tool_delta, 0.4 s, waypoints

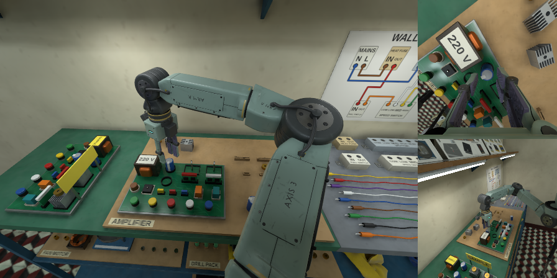R -141 402 429, 0 100 0, 57 0 82, 38. Base. Head 4 38. Camera 505, 0 62 79, 100 0 0

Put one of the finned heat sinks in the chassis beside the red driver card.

R533620506500500451514 B500500500
